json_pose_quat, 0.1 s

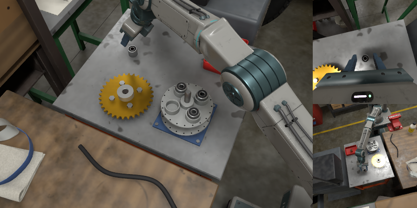R 778 -337 40, 45 -5 -89, -13 -99 -1, 50. Camera 383 213 702, 26 -46 -85, -90 -44 -4
{"arm": {"position": [0.778, -0.337, 0.040], "rotation": [0.012, 0.971, -0.063, 0.230], "gripper": 0.050}}

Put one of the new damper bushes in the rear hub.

{"arm": {"position": [0.776, -0.337, 0.032]}}
